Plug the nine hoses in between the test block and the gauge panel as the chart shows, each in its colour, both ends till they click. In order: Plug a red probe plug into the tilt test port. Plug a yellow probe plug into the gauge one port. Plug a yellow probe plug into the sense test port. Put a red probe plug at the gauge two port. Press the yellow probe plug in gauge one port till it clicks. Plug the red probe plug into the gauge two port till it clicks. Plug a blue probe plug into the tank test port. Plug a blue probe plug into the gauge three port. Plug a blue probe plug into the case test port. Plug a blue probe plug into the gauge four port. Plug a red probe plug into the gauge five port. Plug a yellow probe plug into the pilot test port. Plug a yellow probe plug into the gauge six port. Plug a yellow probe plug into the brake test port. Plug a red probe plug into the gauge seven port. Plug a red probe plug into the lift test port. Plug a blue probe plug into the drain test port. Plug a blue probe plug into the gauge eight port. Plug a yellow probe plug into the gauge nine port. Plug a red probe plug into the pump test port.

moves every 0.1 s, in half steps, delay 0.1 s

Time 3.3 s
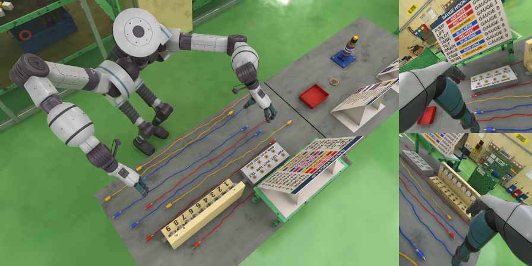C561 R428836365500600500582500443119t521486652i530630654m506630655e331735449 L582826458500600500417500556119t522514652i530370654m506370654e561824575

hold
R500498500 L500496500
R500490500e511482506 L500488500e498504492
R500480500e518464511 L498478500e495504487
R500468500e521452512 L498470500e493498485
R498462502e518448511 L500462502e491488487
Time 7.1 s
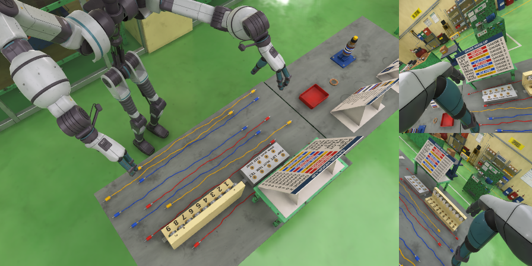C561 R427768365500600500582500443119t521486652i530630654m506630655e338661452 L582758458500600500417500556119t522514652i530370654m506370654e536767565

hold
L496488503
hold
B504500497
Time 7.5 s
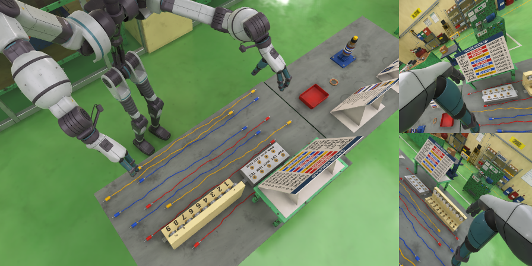C561 R428768365500600500582500443119t521486652i530630654m506630655e338661452 L583758458500600500417500556119t522514652i530370654m506370654e536768565

B517500490
B533500479
B547500471
L514512487502500502500 B552500468
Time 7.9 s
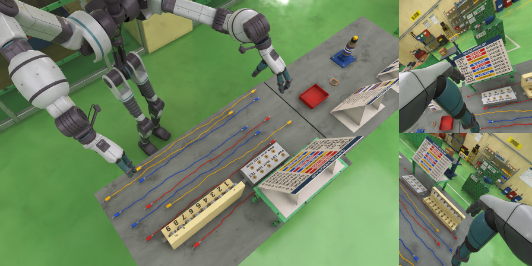C561 R426766362501600499581499441119t521486652i530630654m506630655e340661450 L583756451501600499419501558119t522514652i530370654m506370654e541768558

L512508488 B548500471
B535501478
B518501488
B511500492
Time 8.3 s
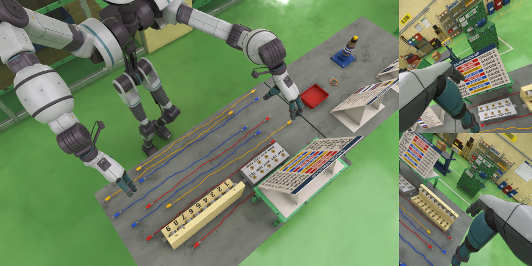C561 R429769345500600501576501434119t521486652i530630654m506630655e347661444 L592760421499600501424499565119t522514652i530370654m506370654e556768534

B518500486
B535501474
B551501464
B560501459
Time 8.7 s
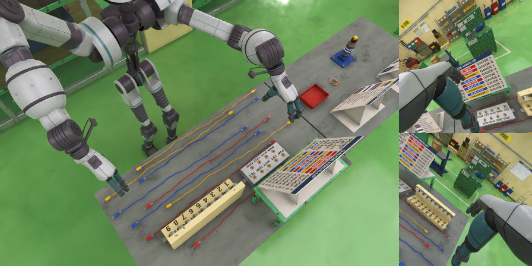C561 R421765345501600498573498431119t521486652i530630654m506630655e348661442 L588754415501600498427502568119t522514652i530370654m506370654e561767523

B561501458
B555501462
B543501470
B526501480
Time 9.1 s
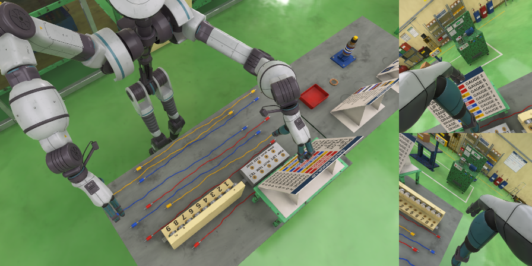C561 R421769323500600501564501424119t521486652i530630654m506630655e355661434 L595760373499600501435499576119t522514652i530370654m506370654e575768491

B510500492
hold
hold
hold
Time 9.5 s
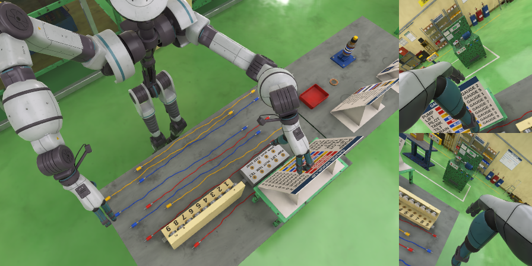C561 R416768322501600500562500421119t521486652i530630654m506630655e356661431 L591758366500600500437500578119t522514652i530370654m506370654e578767481

hold
hold
hold
Li499500500m500503500
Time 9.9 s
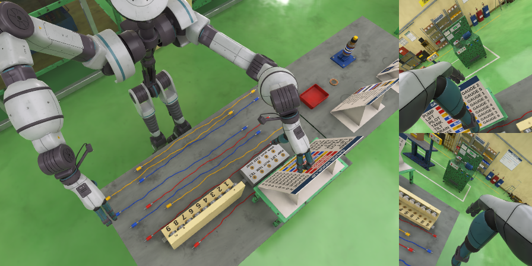C561 R416768322500600500562500421119t521486652i530630654m506630655e356661432 L591758366500600500437500578119t522514652i530370654m506370654e578768481

Li497500500m500524497
Li494500500m501558479
Li493500499m502569450
Lm502549445
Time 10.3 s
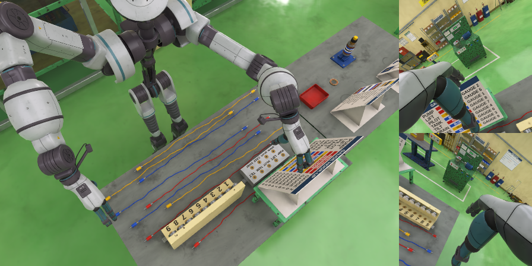C561 R416768322500600500562500421119t521486652i530630654m506630655e356661432 L591757366500600500437500578110t522514652i527370653m506397650e578767481

Lm502520460
hold
Lm500501494
Lm500500498
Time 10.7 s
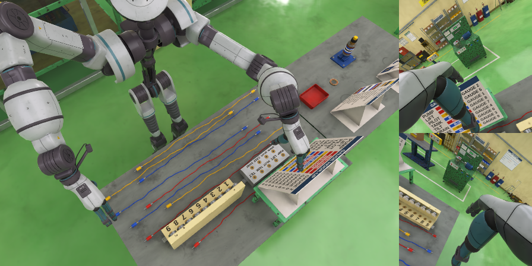C561 R416768322500600500562500421119t521486652i530630654m506630655e356661431 L591757366500600500437500578083t522514652i522374654m508446595e578768481

Ri499500500m500497500
Ri497500500m500476497
Ri494500499m501442479
Ri493500499m502431450
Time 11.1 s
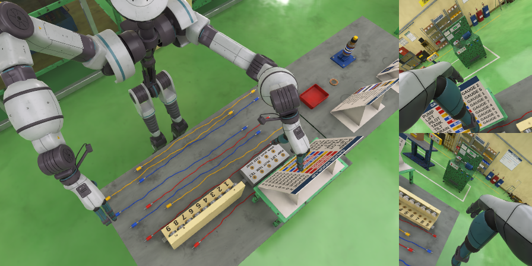C561 R416768322500600500562500421116t521486652i528629654m506616653e356661432 L591757366500600500437500578083t522514652i522374654m508446593e578767481

Rm502451445
Rm502480460
hold
Rm501499494
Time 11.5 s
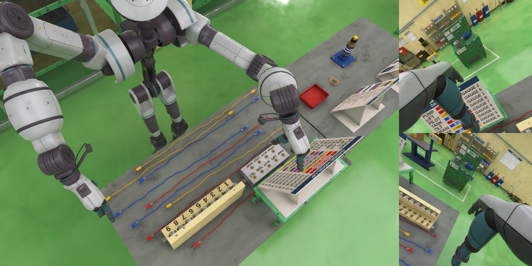C561 R416768322500600500562500421085t521486652i522629653m508555596e356661432 L591757366500600500437500578083t522514652i522374654m508446593e578767481

Rm500500498
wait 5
R502500498498498498500
R503502495495496497500e489506498
R503504493495494495500
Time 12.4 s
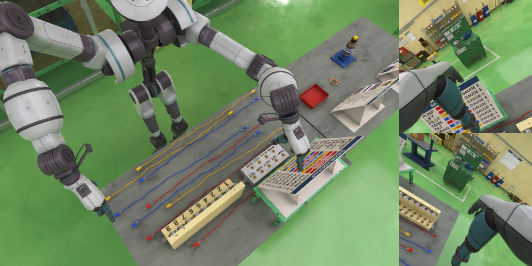C561 R416767322501600499562499422085t521486652i522629653m508554593e355661431 L591757366500600500437500578083t522514652i522374654m508446593e578767481

R502504489493494493500e482512493
R504504487491492494500e480514492
R505504485488492492500e476518492
R505506483486490492500e468524490
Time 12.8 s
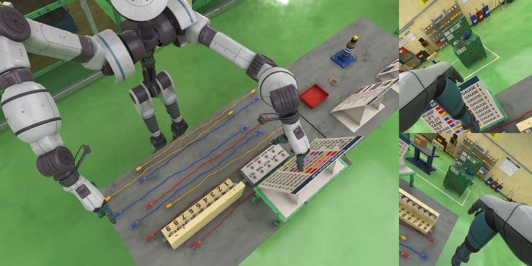C561 R417768319504600494566493425085t521486652i522629653m508554593e352663430 L591757366500600500437500578083t522514652i522374654m508446593e578767481

R502508479484490491500e465528488
R499504476482492491500e460530492
R497510474480494492500e459534488
R495512473478494494500e457538486
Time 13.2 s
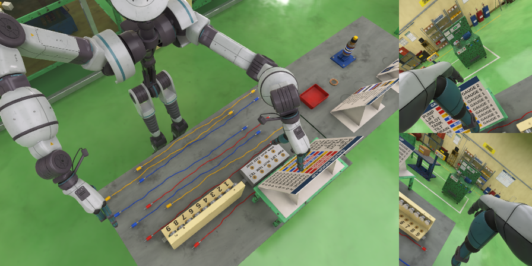C561 R418769315511598484569481431085t521486652i522629653m508554593e346669428 L591757366500600500437500578083t522514652i522374654m508446593e578767481

R490512471477496496500e455540486
R488516470477498498500e452546485
R484522470479498498500e454548484
R482524469480500500500
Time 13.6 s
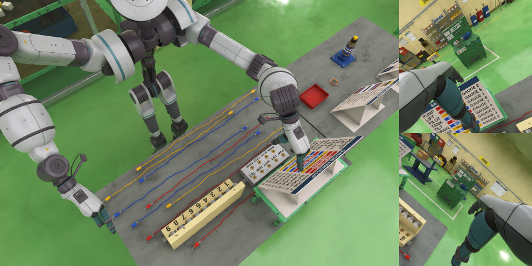C561 R416771308514594470571469437085t521486652i522629653m508554593e337676425 L591757366500600500437500578083t522514652i522374654m508446593e578767481

R478528470480502504500
R477534474481504508500
R473538479486504511500e462554485
R474542483488504512500e462556485
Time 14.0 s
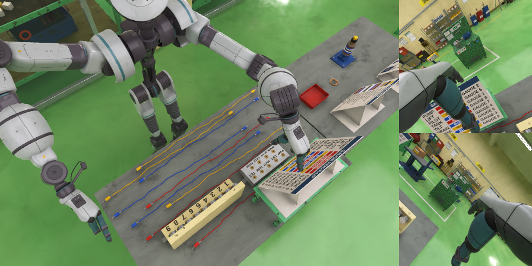C561 R412777302512590458571463440085t521486652i522629653m508554593e328687422 L591757366500600500437500578083t522514652i522374654m508446593e578767481

R473550485491504514500e462560485
R473558489493504516500e462562485
R477556496497502517500e469558486
R480556502501500516500e471556487
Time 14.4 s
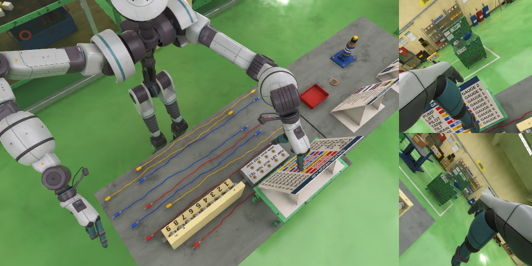C561 R406787299503588452573465441085t521486652i522629653m508554593e321698419 L591758366500600500437500578083t522514652i522374654m508446593e578768481

R485556507503498518500e475552488
R488558511503498518500e479552488
R492554514505496517500e482548489
R493550516507494515500e484544491
